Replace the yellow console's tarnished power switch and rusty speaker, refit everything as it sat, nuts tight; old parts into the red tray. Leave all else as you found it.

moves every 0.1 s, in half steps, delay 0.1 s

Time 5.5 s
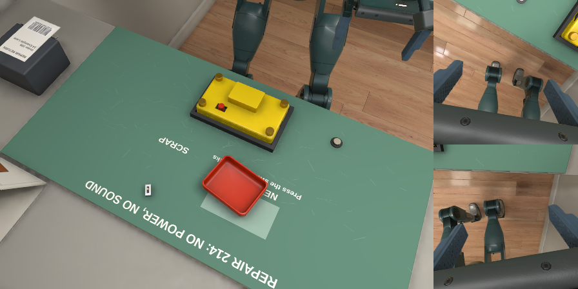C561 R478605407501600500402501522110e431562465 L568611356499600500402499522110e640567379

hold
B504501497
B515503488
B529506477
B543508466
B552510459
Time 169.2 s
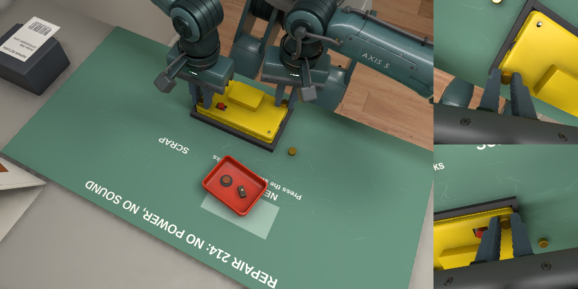C561 R494641349501600500423501564015e441566399 L534640348499600500409499542015e602592315

R500500500500620500500 L500500500499620498500
R500500500500620500500e504488499 L500500500500620500500
R500500500500620500500 L500500500500620500500
R500500500500622500500 L500500500499622498500
R500500500500620500500e507482499 L500500500499620498500
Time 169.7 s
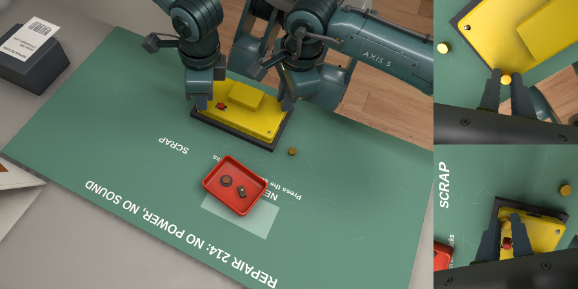C561 R494641349501600500524499597015e442563399 L534640348499600499498501600015e602590315

R500500500500620500500 L500500500499620498500
R500500500500620500500 L500500500500620500500e502488499
R500500500500622500500 L500500500500622500500
R500500500500620500500 L500500500500620500500
R500500500500620500500e509482498 L500500500499620498500
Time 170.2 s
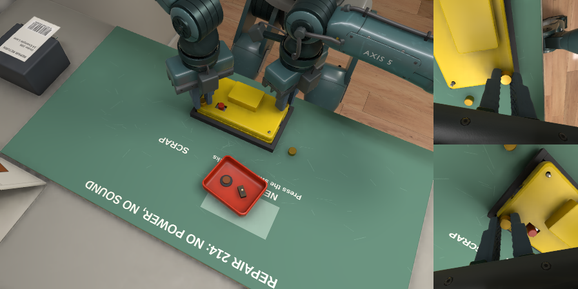C561 R494641349501600500598499521015e443559398 L534640348499600500589501545014e602588315

R500500500500622500500 L500500500499622498500
R500500500500620500500e511478498 L500500500500620500500
R500500500500620500500 L500500500500620500500
R500500500500624500500 L500500500500622500500
R500500500500614500500e516478497 L500500500500614500500
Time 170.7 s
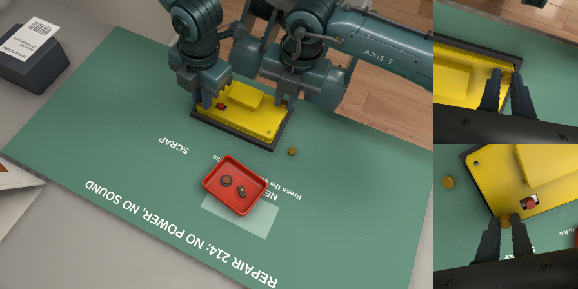C561 R494641349501600500560499420015e446553398 L534640347499600499580500440015e602587315

R502500499500570500500 L500500500500574500500
R502500499500528500500
hold
hold
R502500499500542500510 L498500501500542500500
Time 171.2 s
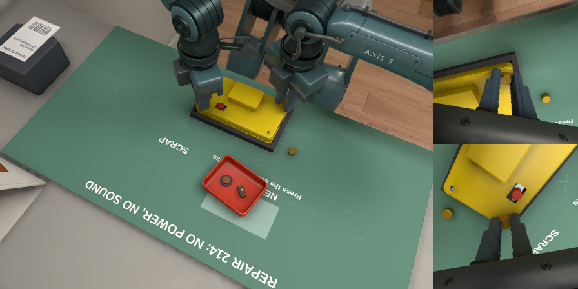C561 R494641349501600500533500406014e448551398 L534640347499600499557500418015e602587315

R502500499500578500509 L498500501500578500500e497490500
R500500500500560500500 L500500500500560500500
L500500500500522500500
R500500500500504500500
hold
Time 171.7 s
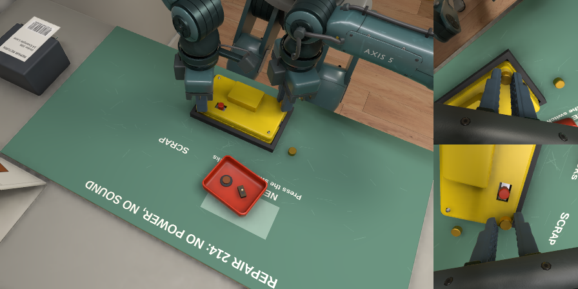C561 R495641349501600500496500400023e449549397 L534640347499600499522500402015e602585315

hold
hold
L500500500500500500510
hold
hold
hold
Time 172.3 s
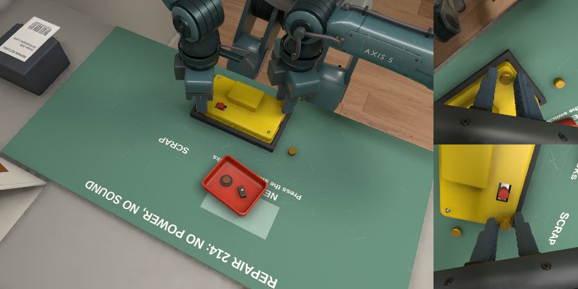C561 R495641349501600500496500400023e449549397 L534640347499600499522500402025e602585315

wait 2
R498482501500494500500 L500484500500494500500
R498468504500482500505 L500470497500482500504
R499474508500450500500 L501472492500448500500
R501488513500418500500 L501486486500416500500
R498498515500402500500 L501498483500402500500
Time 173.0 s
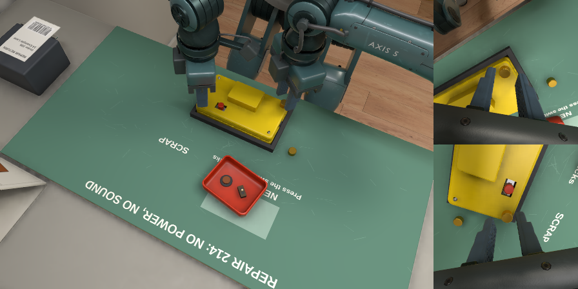C561 R494636350501600500514500401028e448548400 L534635347499600499540500408029e603583315

R498502515500398500500 L502502485500400500500
R498502515500398500500e484514509 L504502483500400500500e510496499
R498502515500400500500e485512510 L503502482500398500500
R498502515500400500500e485514510 L501502483500398500500
R499504517500398500500e485516510 L502504485500398500500
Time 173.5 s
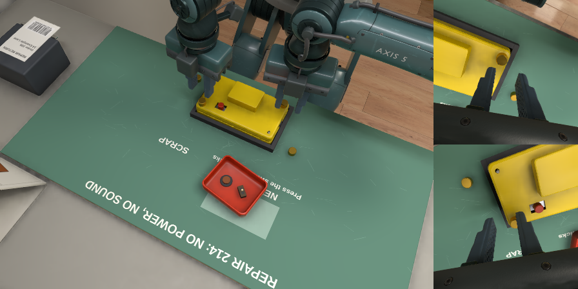C561 R494636354501600500592499460028e442553403 L535635342499600499599501486029e605583315

R498504515500398500500e485516510 L502504485500400500500
R498504515500400500500e488514511 L502504485500400500500
R498502515500400500500 L502502485500398500500
R499502517500400500500 L501502483500398500500
R498502515500398500500 L501502483500398500500
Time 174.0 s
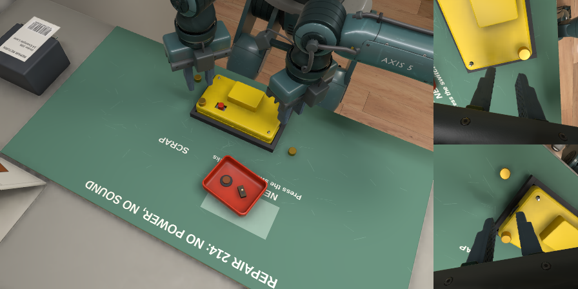C561 R493637359501600500586499551028e438557406 L536636338499600500569501572029e608584315

R498504515500400500500 L502502485500400500500e508500501
R499504517500400500500 L502502485500400500500e506496500
R498502515500398500500e492508509 L502504485500398500500e509498498
R498502515501400502500e492504509 L502504485500400500500
R498502515500400500500e492506509 L501502483498400501500
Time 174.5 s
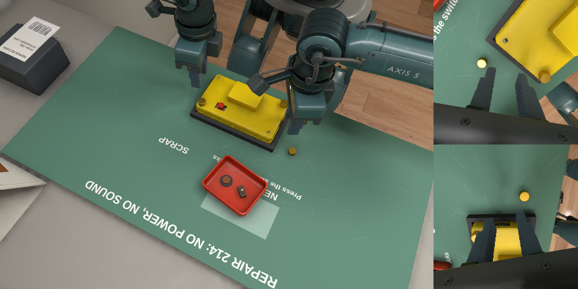C561 R492638363501600500509500600028e436560409 L536637333499600500482500598029e610584315

R498504515500398500500 L502504485500398500500
R498502515500400500500 L502502485500398500500
R498502515500400500500 L502504485500400500500
R499502517500400500500e494506511 L501502483500400500500
R498504515500398500500e495502510 L501502483500398500500e506498500
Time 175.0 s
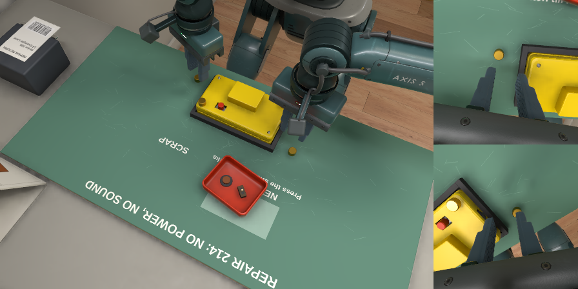C561 R492638367501600500425501566028e433563412 L537638329499600500410500543029e611586315

R498504515500400500500 L502504485500400500500e506498500
R498506515500406500500 L502506485500404500500e508502501
R498510513500418500500 L501510486500416500500e506504500
R499516508500450500500 L501514492498450501500e501510502
R500520503 L500518497498482501500e501512502
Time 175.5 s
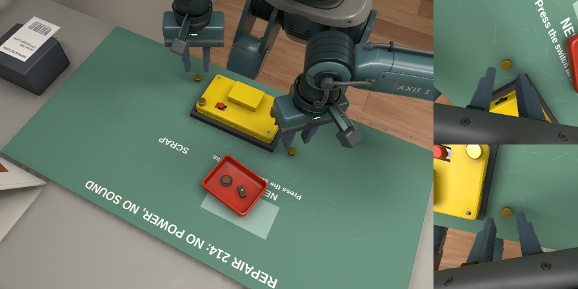C561 R491640371502600500401502489028e432565414 L537639325499600500408499461029e612587315

R500514500 L501512502500498500500e503504500
hold
L500500500
hold
L500502500
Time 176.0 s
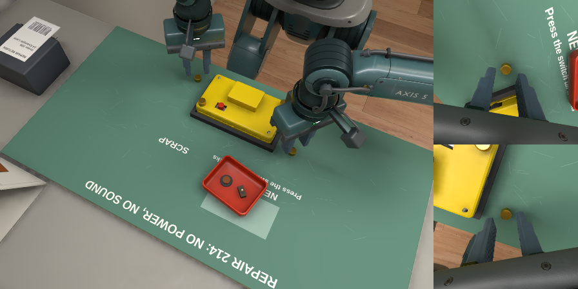C561 R491643371502600500401502486028e432566414 L537641325499600499409499459029e612588315

R499510498 L500510500
R499520498 L500520500
R500522500 L499522498
R500520500 L500520500
R500518500 L500518500
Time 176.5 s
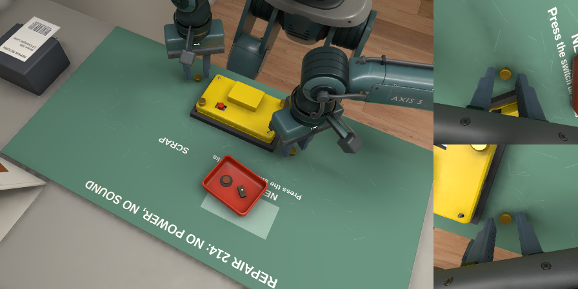C561 R491647371502600500401502487028e432568413 L537646325499600500409499459029e612590316

R500514500 L500514500
R500508500 L500508500
hold
hold
R500500500500500500472 L500500500500500500472
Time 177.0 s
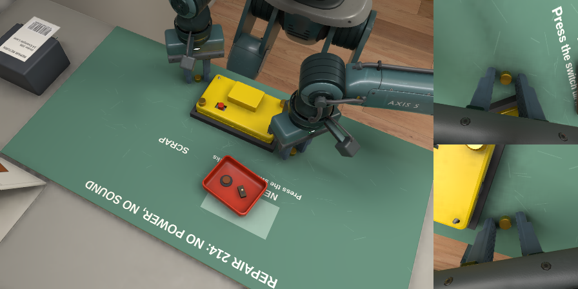C561 R491649371502600500401502487028e432570412 L537648325499600500409499459029e612591316

hold
hold
hold
hold
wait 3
R500484500 L500486500
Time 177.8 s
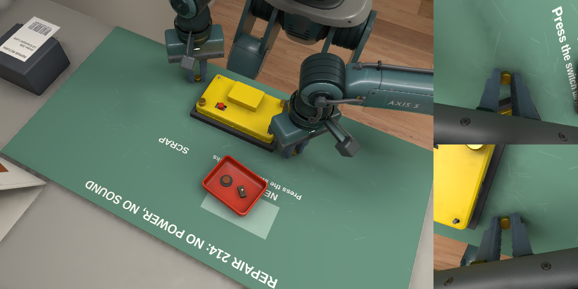C561 R491649371502600500401502487014e432570412 L537648325499600500409499459015e612591316

R500468500 L500468500
R500452500 L500452500
R504446499501494502500 L496446501500496500500
R521452490501468502500 L479452510500472500500
R537466481500440500500e521480466 L462466520500446500500
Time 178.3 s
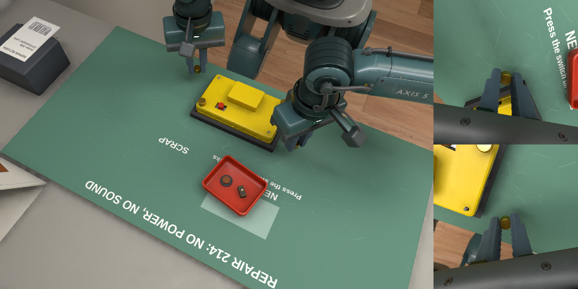C561 R492638371501600500402501482014e433564413 L536637325499600499410499455015e610586315

R543480476500426500500e526486456 L454480524500434500500
R544488477500428500500e527494455 L454488524500436500500
R535494483499444498500e522498467 L466494519500450500500
R522498489499464498500e514500480 L479496513500468500500
R510498494500482500500 L490500506500484500500
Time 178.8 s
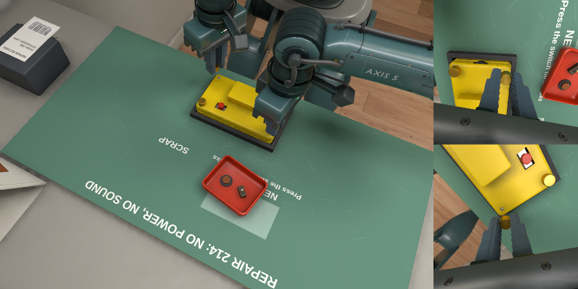C561 R502634366501600500428501431014e439562403 L526633331500600499445499417015e599585315

hold
hold
hold
R498514501500496500500 L501512502500498500500
R498526501500490500500 L501524502500494500500
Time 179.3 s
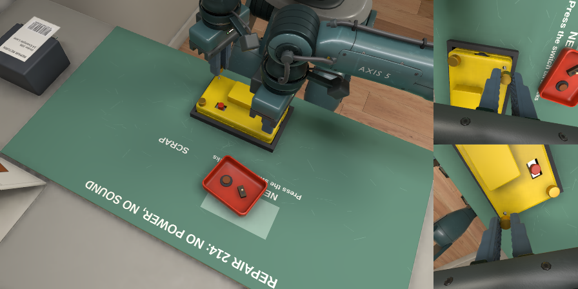C561 R503634365501600500432501427014e439563402 L525633331500600499448499414015e598585315

R500526500499490498500 L500524500
R500518500 L499516498
R498514501 L500514500
R498512501 L501512502
R500508500
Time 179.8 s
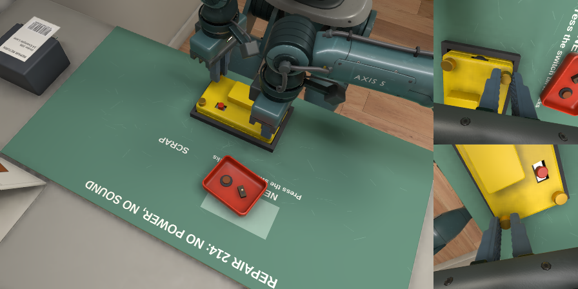C561 R503640365502600500436501423014e438566402 L525639331500600500450499413015e599588315

L500502500
L499502498
Le497494500
hold
hold
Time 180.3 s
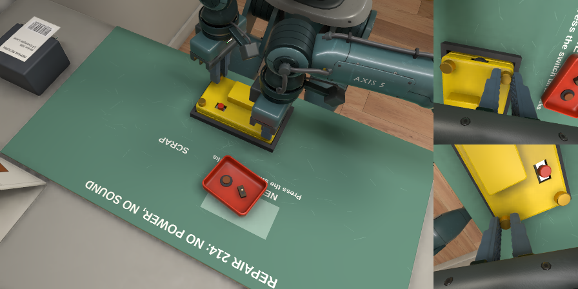C561 R503640365502600500436501423014e438566402 L525639331500600500450499413015e599587315

R500502500501548502500 L499502498500548500500
R500502500501598502500e505490496 L499502498500598500500
R500502500500620500500 L499502498500620500500
R500502500500622500500 L499502498500622500500
R500502500500620500500e504488499 L499502498500620500500e500494503
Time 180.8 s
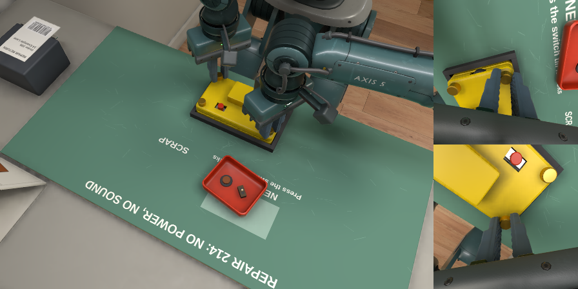C561 R503640365501600500404501471014e439565402 L525639331500600499411499454015e599587315

R500502500500620500500 L500502500500620500500
R500502500500620500500 L500502500502620499500
R500502500500620497500e503492500 L500502500502620499500
R500502500500620497500 L500502500500622500500
R500502500500622500500 L500502500500622500500e500494500
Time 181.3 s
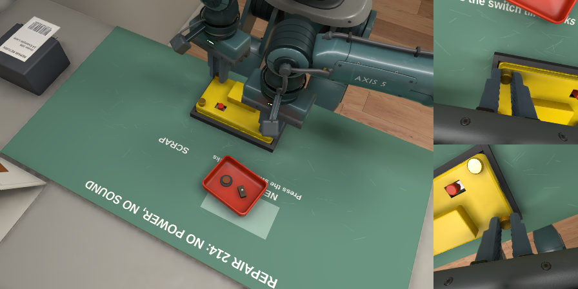C561 R503640365501600500431501573014e440562401 L525639331499600500419500559015e599586315

R500502500500620500500 L500502500500620500500
R500502500500620500500e503492500 L500502500500620500500
R500502500500620500500 L500502500500620500500
R500502500500620500500e506486500 L500502500500620500500e497494500
R500502500499620498500 L498502501500620500500
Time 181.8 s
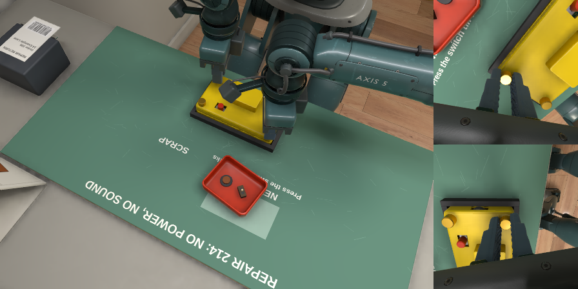C561 R503640366501600500536500593014e441560401 L525639331499600500518501598015e599585315

R500502500499620498500 L498502501500620500500
R500502500502622499500e504488499 L498502501500622500500
R500502500502622499500 L498502501500622500500
R500502500500620500500e507484499 L500502500500620500500
R500502500500618500500 L500502500500620500500
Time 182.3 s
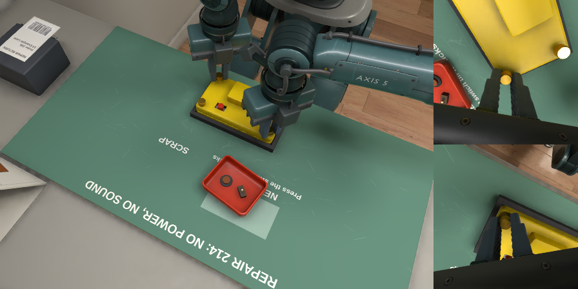C561 R503640366501600500600499497014e442556401 L525639331499600500599501515015e599585315

R500500500500620500500e510480499 L500502500500620500500e497492500
R500500500500620500500 L500502500500620500500
R500500500500620500500 L500500500500620500500
R500500500499622498500 L500500500500620500500
R500500500499620498500e513480499 L500500500500620500500
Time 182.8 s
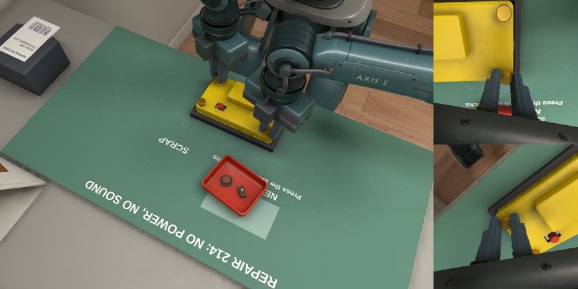C561 R503640366501600500541500409014e445552401 L525639331499600500557500418015e599584315

R500500500500612500500 L500500500500612500500
R500500500500570500500 L500500500500570500500
hold
L500500500500504500500
hold
